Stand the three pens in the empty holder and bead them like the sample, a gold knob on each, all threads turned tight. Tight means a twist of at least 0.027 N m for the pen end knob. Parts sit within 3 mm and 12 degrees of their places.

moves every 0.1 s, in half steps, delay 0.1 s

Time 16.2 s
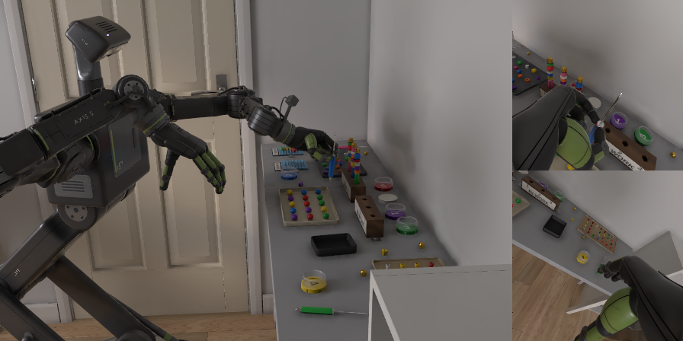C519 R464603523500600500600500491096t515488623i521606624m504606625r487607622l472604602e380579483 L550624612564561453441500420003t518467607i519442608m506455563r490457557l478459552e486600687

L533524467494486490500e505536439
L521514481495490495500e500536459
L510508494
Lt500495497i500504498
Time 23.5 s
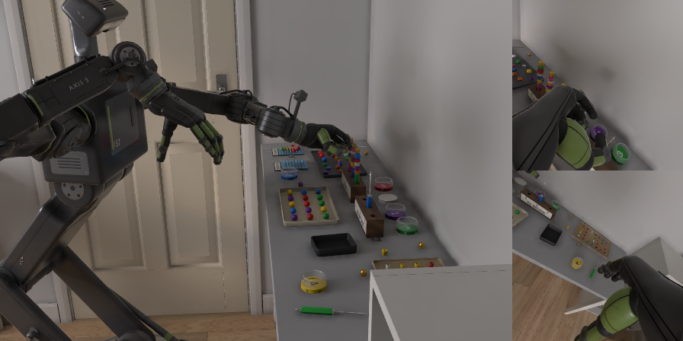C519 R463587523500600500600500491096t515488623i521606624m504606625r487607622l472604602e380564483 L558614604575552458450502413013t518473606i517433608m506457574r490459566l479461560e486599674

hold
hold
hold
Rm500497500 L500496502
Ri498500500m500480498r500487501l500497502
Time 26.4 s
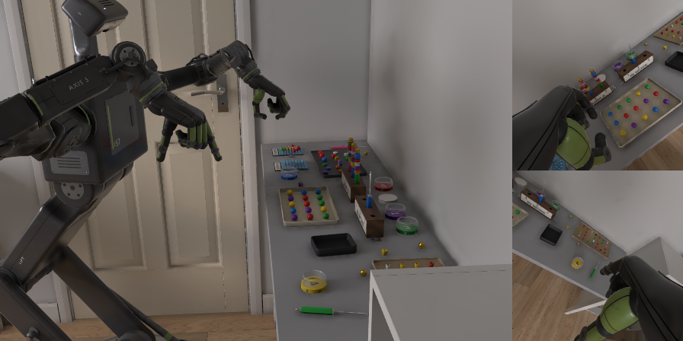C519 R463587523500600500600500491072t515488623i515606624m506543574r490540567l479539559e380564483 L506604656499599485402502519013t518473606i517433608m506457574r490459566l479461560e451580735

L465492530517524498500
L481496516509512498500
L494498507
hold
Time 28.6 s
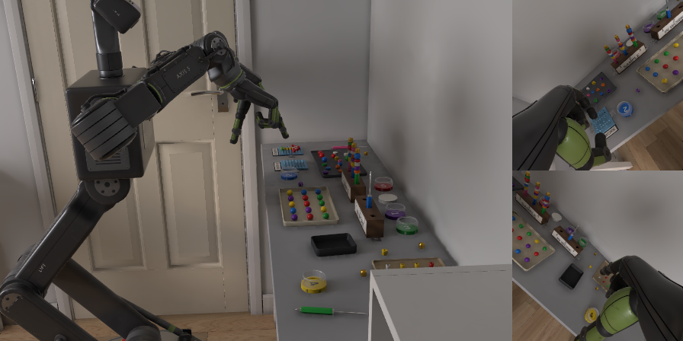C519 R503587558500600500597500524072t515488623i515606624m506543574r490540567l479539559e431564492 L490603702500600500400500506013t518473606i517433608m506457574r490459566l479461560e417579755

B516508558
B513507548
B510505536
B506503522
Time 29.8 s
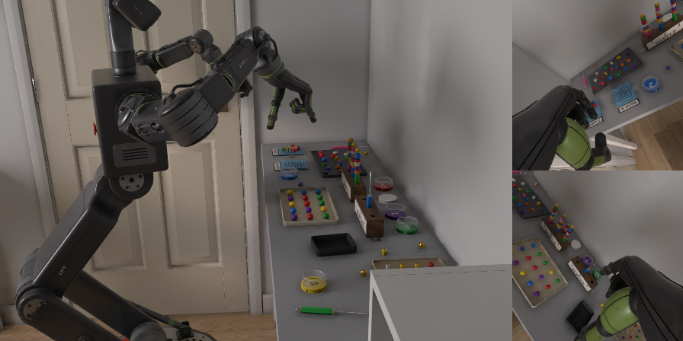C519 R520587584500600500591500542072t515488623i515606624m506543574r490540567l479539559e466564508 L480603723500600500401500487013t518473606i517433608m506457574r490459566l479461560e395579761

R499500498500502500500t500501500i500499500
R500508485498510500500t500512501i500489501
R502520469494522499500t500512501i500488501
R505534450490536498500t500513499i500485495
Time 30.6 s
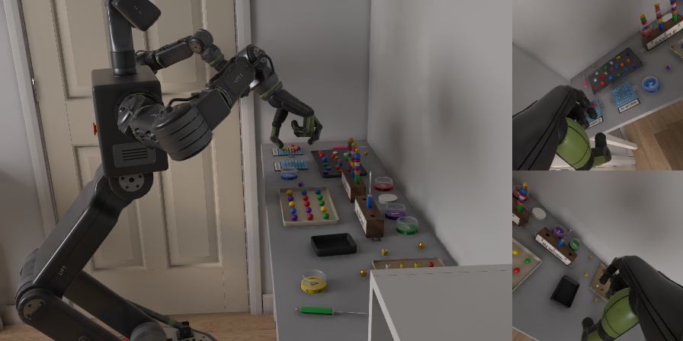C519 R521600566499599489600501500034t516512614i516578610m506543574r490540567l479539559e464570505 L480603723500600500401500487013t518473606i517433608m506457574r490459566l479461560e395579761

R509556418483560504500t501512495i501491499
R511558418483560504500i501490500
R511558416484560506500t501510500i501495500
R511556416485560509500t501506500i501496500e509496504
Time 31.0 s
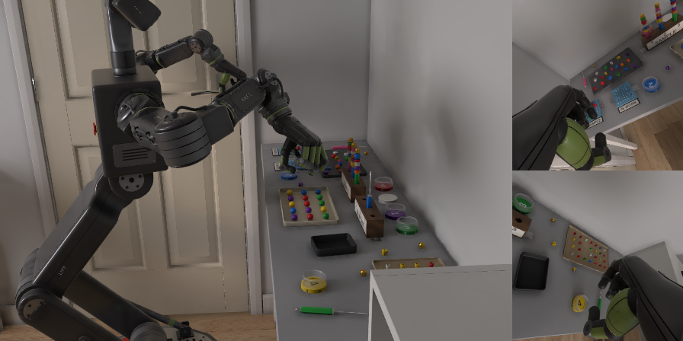C519 R523612548489597480590501455015t517524607i517566608m506543574r490540567l479539559e464573505 L480603723500600500401500487013t518473606i517433608m506457574r490459566l479461560e395579761

R511558416485562509500t500499500i500499500
R513556417487562509500t499496499i500495499m500500499r500501498l500500499
R511558416489560512500t500501500i500499500m500501500r500500499l500500501
R512556414490558514500l500500501
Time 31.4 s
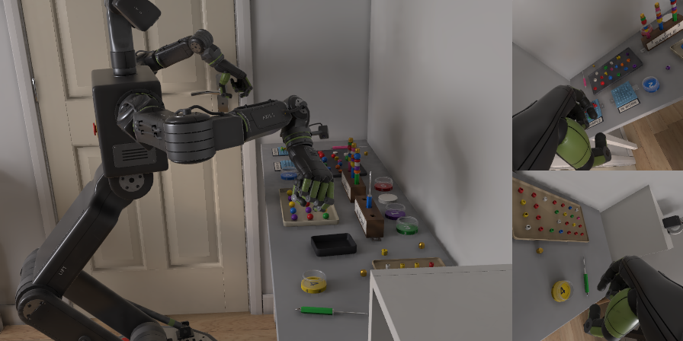C519 R524625529471594481559501419012t517526606i518563608m506543574r490540566l479539559e467573506 L480603723500600500401500487013t518473606i517433608m506457574r490459566l479461560e395579761

R512558414492558514500t501504500m500500501
R512558414495560513500t500501499i500497499m500500499l500500499
R509556416497558514500t500501500i499500500m500499500l500500499
R508552420497554514500i500501500
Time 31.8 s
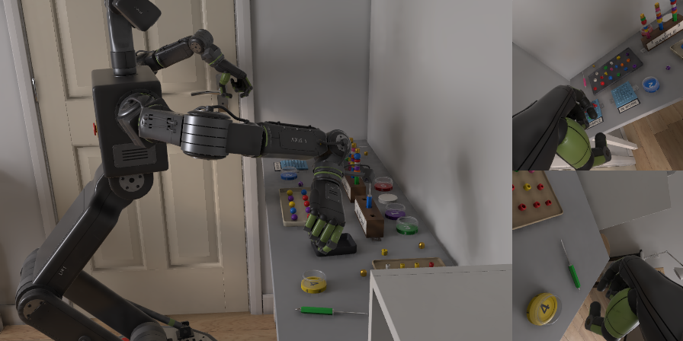C519 R526638510454589494517502401008t517530606i518562608m506544574r490540566l479539559e474573511 L480603723500600500401500487013t518473606i517433608m506457574r490459566l479461560e395579761

R507546425497550512500m500500501
R507536442498540508500l500500501e543534534
R504522462499526506500
R499510481
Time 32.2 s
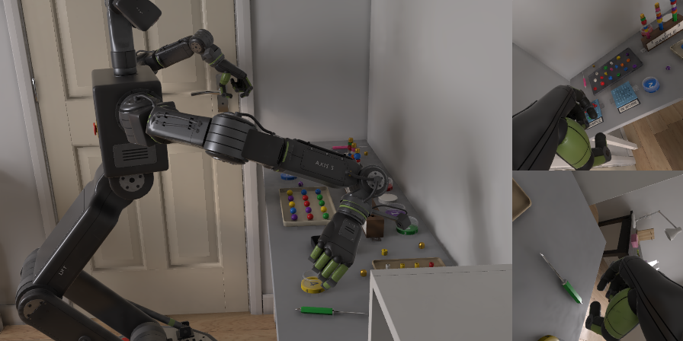C519 R527648496447584510482501402009t517530607i518564608m506543575r490540566l478539560e485578519 L480602723500600500401500487013t518473606i517433608m506457574r490459566l479461560e395579761

hold
R498494500499500498500
hold
hold
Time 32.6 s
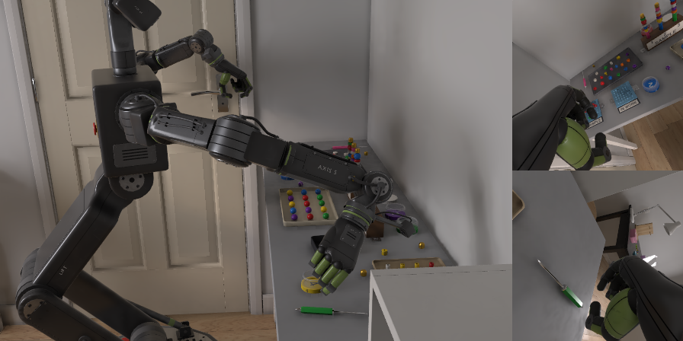C519 R527649495447584511480500402009t517530607i518564608m506543575r490540566l478539560e487580520 L480603723500600500401500487013t518473606i517433608m506457574r490459566l479461560e395579761

hold
R500516500
R502534499500498500500
R505550497500496500500
R505556497500496500500
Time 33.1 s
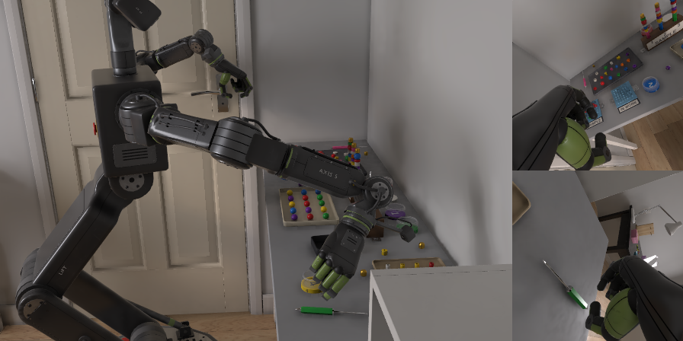C519 R528652494447584511480500402009t517530607i518564608m506543575r490540566l478539560e488582522 L480603723500600500401500487013t518473606i517433608m506457574r490459566l479461560e395579761

R502546499
R500528500
R498518501
R498512501
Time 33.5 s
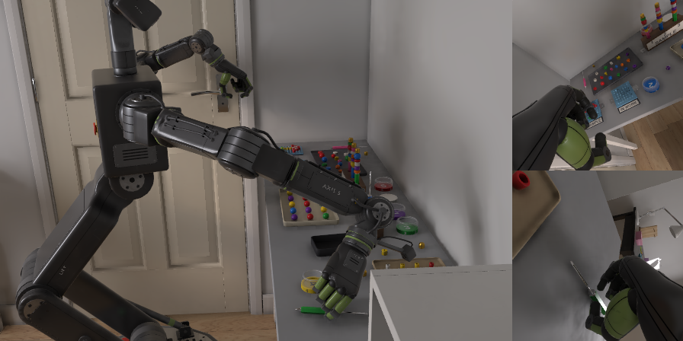C519 R529663494446584510482500402009t517530607i518564608m506543575r490540566l478539560e491588525 L480603723500600500401500487013t518473606i517433608m506457574r490459566l479461560e395579761

R498506500
R498506500
Ri500499501
hold
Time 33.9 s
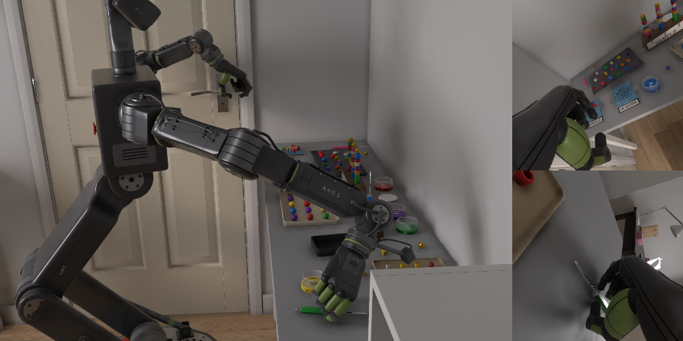C519 R529664494447584509482499402008t517530606i518564607m506543575r490540566l478539560e492589526 L480603723500600500401500487013t518473606i517433608m506457574r490459566l479461560e395579761

hold
R498502500t501500500
R500500500t501505500i500495501
hold
R500500502i500495500
Ri501495500
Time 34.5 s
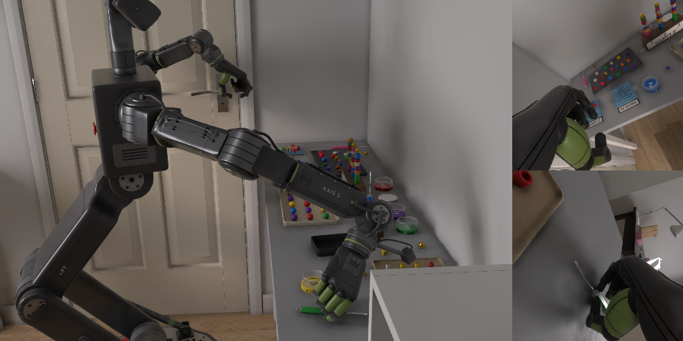C519 R529664493447584509482499402004t518534606i518561608m506543575r490540566l478539560e491589526 L480603723500600500401500487013t518473606i517433608m506457574r490459566l479461560e395579761

Rt500497500i500499500
Rt500499499i500498499m500500499r500501499l501500499
Rt501503498i501496498m500500497r500500497l501500497
Rt500506497i501494497
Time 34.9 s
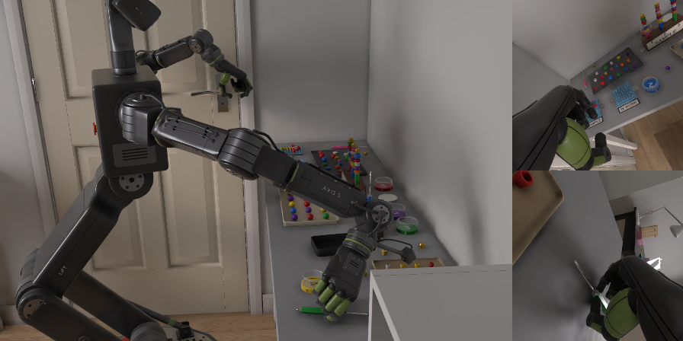C519 R529664494447584509482500402004t518533606i518560608m506543574r490540566l478539560e491589526 L480603723500600500401500487013t518473606i517433608m506457574r490459566l479461560e395579761

Rt500505498m500500497r500500497l501500497
Ri501494498m500500497r500500497l501501497
Rm500500497r500500497
Rm500500497r500500497l500500498
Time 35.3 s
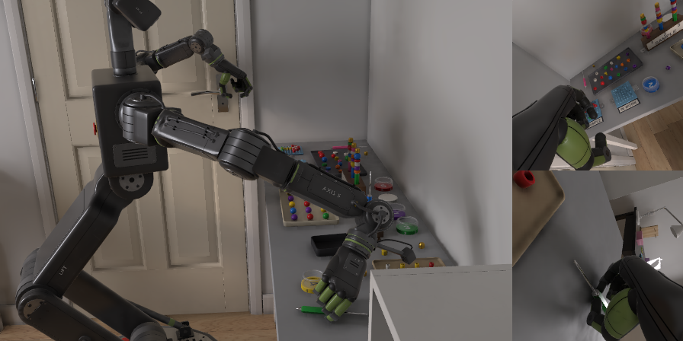C519 R529664494447584509482500402002t518534605i518559607m506544570r490540562l479539556e491589526 L480603723500600500401500487013t518473606i517433608m506457574r490459566l479461560e395579761

Rm500500497r500501497l500500498
R498498501
R498490501m500500497r500501498l500501498
R498480501
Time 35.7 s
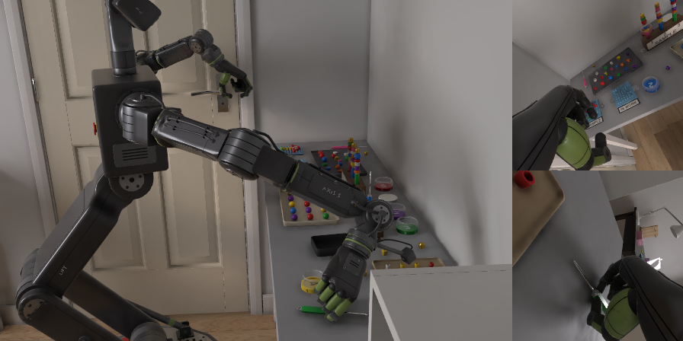C519 R529664494447584509482500402002t518534606i518558607m507544567r490541558l479540553e491589526 L480603723500600500401500487013t518473606i517433608m506457574r490459566l479461560e395579761

R498470501t501503499i501496498m500500497r499501499
R498460501t500501500i500498499m500501499r499502499l500501500
R498440501500498500500m500501501r500501501e487464484 Le500500498
R501426504501496496500l500500501e481456479
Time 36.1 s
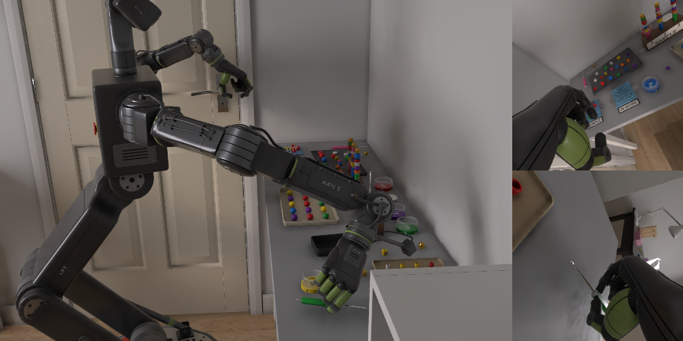C519 R529658494447584510482500402002t518534606i519558608m507544564r490542557l478541552e490585524 L480603723500600500401500487013t518473606i517433608m506457574r490459566l479461560e395579761

R506434518501490490500t500502499m500500502r500500502
R510450532500482484500l501499501
R519466548503470474500
R525476562503460466500
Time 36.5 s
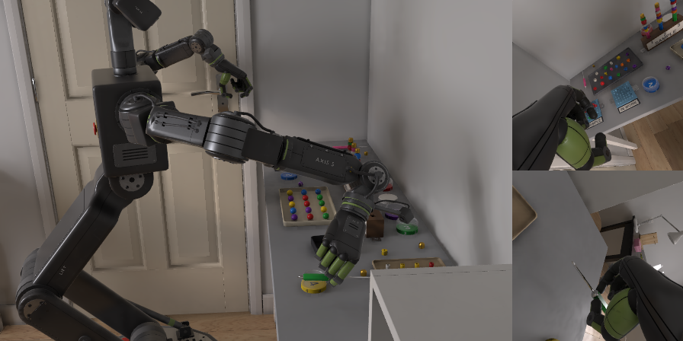C519 R531645498452588506490501400003t518534606i518558608m507544566r490542559l478541553e484577518 L480603723500600500401500487013t518473606i517433608m506457574r490459566l479461560e395579761

R527480571506456460500
R527482573509456459500t500503499i500497499
R529482573512456460500t500504498m500500499r500500499l500501499
R529482572516454461500i501496498m500500498r500501498
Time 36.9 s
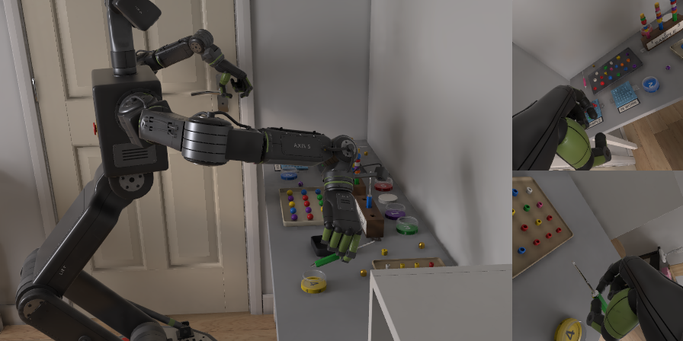C519 R538641512479598497523502403002t518534606i518558608m507544566r490542559l479540553e473576510 L480603723500600500401500487013t518473606i517433608m506457574r490459566l479461560e395579761

R528484569520454462500t501505497i501495497l500501498
R528484567522456464500i501494497m500501498r500501498
R531484566525456467500
R531486566528454470500t500506497
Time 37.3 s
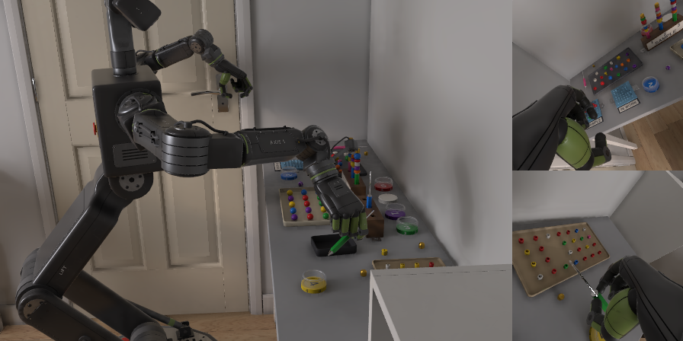C519 R547638527508599508555502417002t518534606i518558607m507545564r490543557l478542551e464579504 L480603723500600500401500487013t518473606i517433608m506457574r490459566l479461560e395579761

R531486566530454471500
R533488564534454474500i501494497
R535490563537454478500
R534490560536456482500
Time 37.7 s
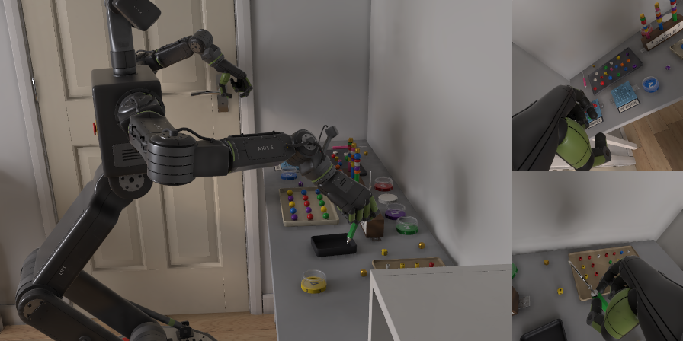C519 R555635543522591535581503442002t518534606i518558608m507545563r490543556l478542551e458582502 L480602723500600500401500487013t518473606i517433608m506457574r490459566l479461560e395579761

R530492551533464486500
R527494540527472490500
R524494537525474492500
R522494535524474494500t500505498
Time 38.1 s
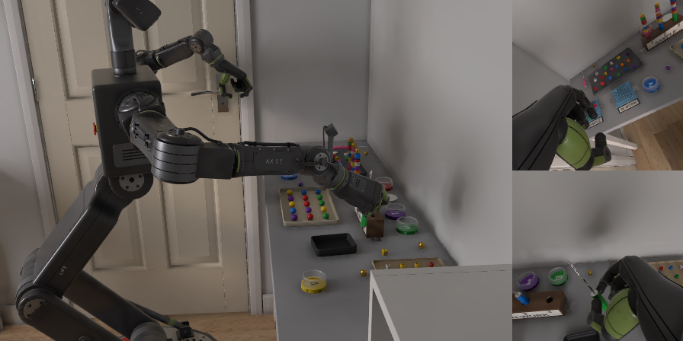C519 R562632556518577561595504468002t518534606i518558608m507545563r490543556l478542551e462581503 L480603723500600500401500487013t518473606i517433608m506457574r490459566l479461560e395579761

R523494531522478495500t500504499i501495498
R521494532520478495500i501496498
R518494534520478495500t500502499i500497499m500499501r500499501l500500501e532522519 Le500500502
R518494534519478497500m500499502r500499502e532530521 Le500500502
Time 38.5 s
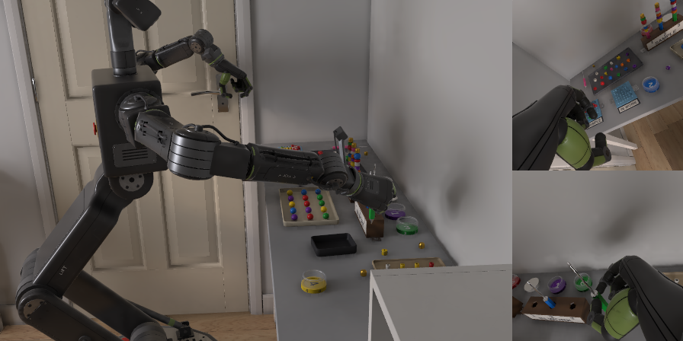C519 R566631564508565575599503487002t518534606i518558608m507545563r490543556l478542551e469581507 L480603723500600500401500487013t518473606i517433608m506457574r490459566l479461560e395579761

R515494529519480497500m500499503l501499502e531530523
R510494519513488497500e523522516
R502496507505496497500e509510506
Le504506501
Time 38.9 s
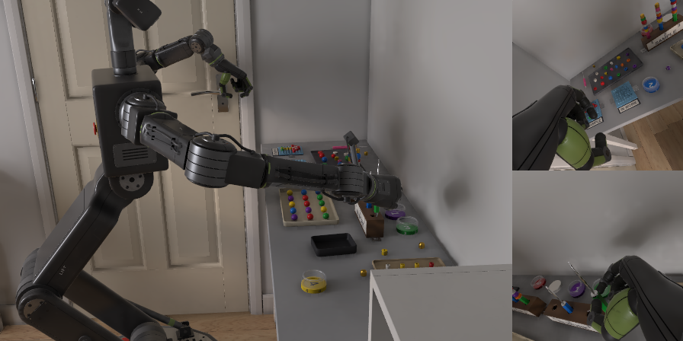C519 R570629570498555584600501501002t518534606i518558608m507544566r490542558l479541553e475587511 L480602723500600500401500487013t518473606i517433608m506457574r490459566l479461560e395578761

hold
hold
hold
hold
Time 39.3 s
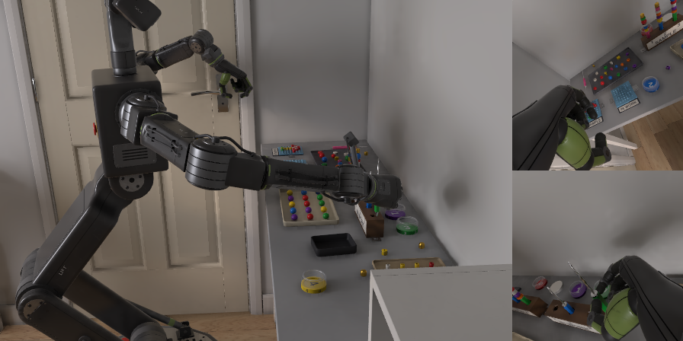C519 R570629570499554584600500501002t518534606i518558608m507544566r490542558l479541553e475588511 L480603723500600500401500487013t518473606i517433608m506457574r490459566l479461560e395579761

R497500518
R498500539
R500500558500502498500
R499504568e514508512
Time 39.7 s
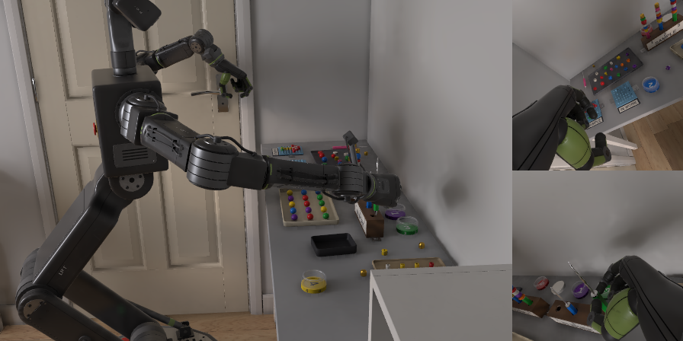C519 R570630574499554584600500501002t518534606i518558608m507544566r490542558l479541553e476588512 L480602723500600500401500487013t518473606i517433608m506457574r490459566l479461560e395579761

R498514557e517514515
R497522536500502500500e514512512
R498522516e508516508
R497522503
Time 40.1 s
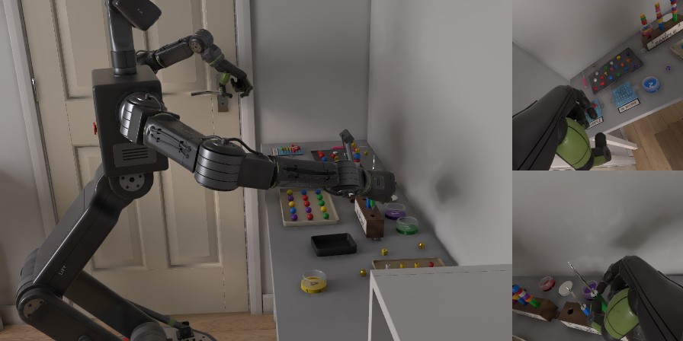C519 R570633586500554584600500500002t518534606i518558608m507544566r490542558l479541553e480590515 L480602723500600500401500487013t518473606i517433608m506457574r490459566l479461560e395579761

R498518500
R498514500
hold
hold
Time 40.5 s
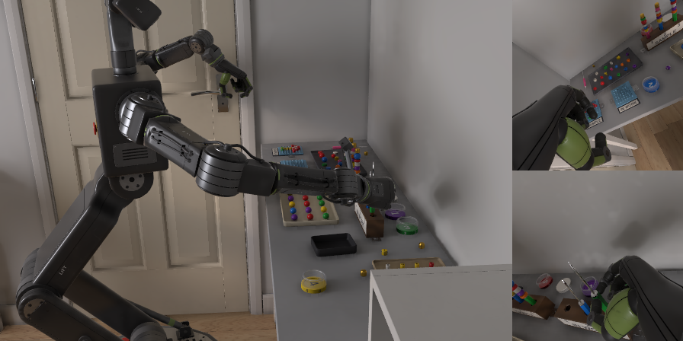C519 R570638586500554584600500500002t518534606i518558608m507544566r490542558l479541553e480593515 L480603723500600500401500487013t518473606i517433608m506457574r490459566l479461560e395579761

hold
hold
R498498493
R499500487e493508496
R499504489e494516499
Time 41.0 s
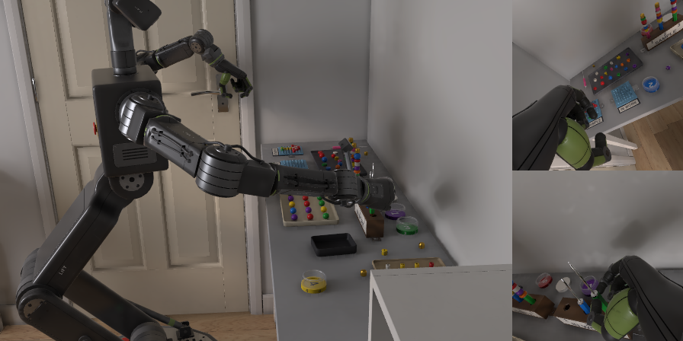C519 R570638586500554584600500500002t518534606i518558608m507544566r490542558l479541553e480594515 L480603723500600500401500487013t518473606i517433608m506457574r490459566l479461560e395579761

R498510493
R499514498
R498520500
R498524500
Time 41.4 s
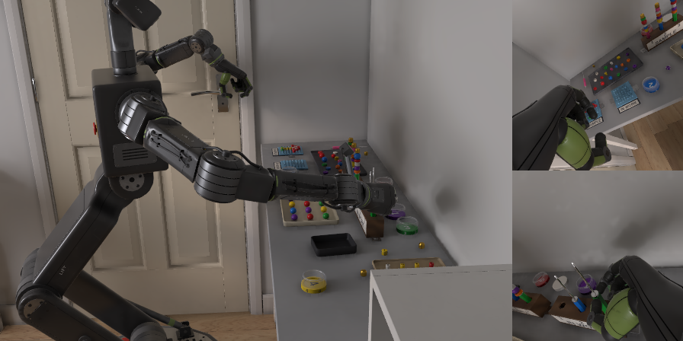C519 R571640584500554584600500500002t517534606i518558608m507544566r490542558l479541553e479596515 L480603723500600500401500487013t518473606i517433608m506457574r490459566l479461560e395579761

R498524500e499526506
R498520500
R496514499
R496504499
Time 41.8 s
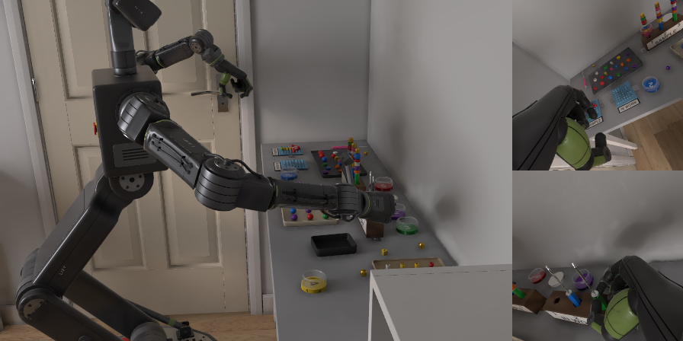C519 R571646584500554584600500500002t517534606i518558608m507544566r490542558l479541553e479601516 L480603723500600500401500487013t518473606i517433608m506457574r490459566l479461560e395579761

R498500500
hold
hold
hold
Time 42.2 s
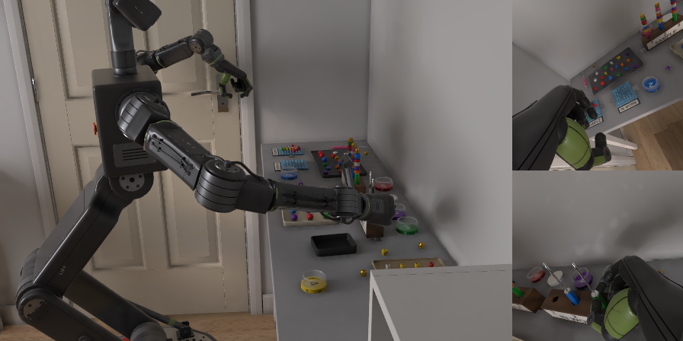C519 R571647584500554584600500500002t517534606i518558608m507544566r490542558l479541553e479602517 L480603723500600500401500487013t518473606i517433608m506457574r490459566l479461560e395579761

Lt500502504i499496506
Lt500512514i497484515
Lt500526518i498470516
Lt499533512i499468508
Lt499526502
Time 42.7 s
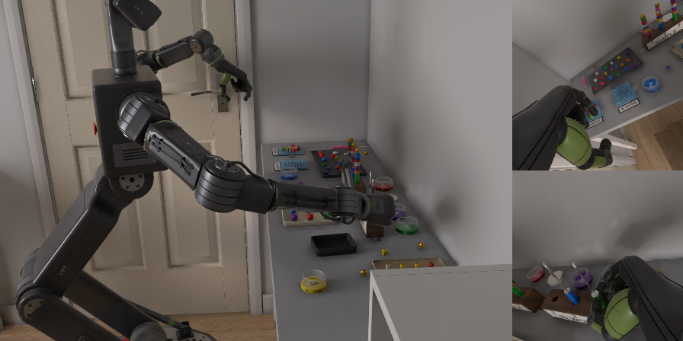C519 R571647584500554584600500500002t517534606i518558608m507544566r490542558l479541553e479602517 L480603723500600500401500487035t518486621i514415624m506457574r490459566l479461560e395579761

Lt498514498i501492498
hold
hold
Li500499500
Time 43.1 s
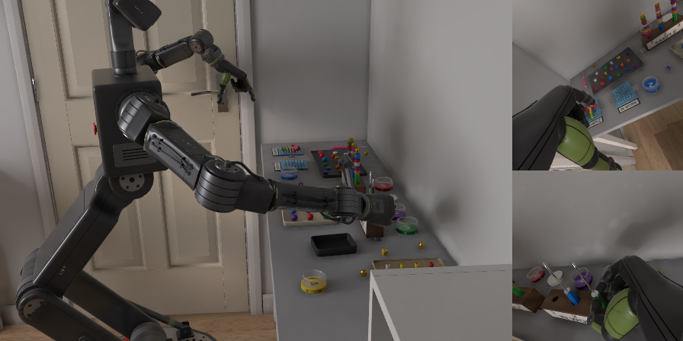C519 R571647584500554584600500500002t517534606i518558608m507544566r490542558l479541553e479602517 L480603723500600500401500487071t516512623i515395624m506457574r490459566l479461560e395579761

hold
Rt501502500i501496498m500500501r500500501l500500501
Rt500501500i500498499
Rt500499500i500501500m500500499r500500499l500500499
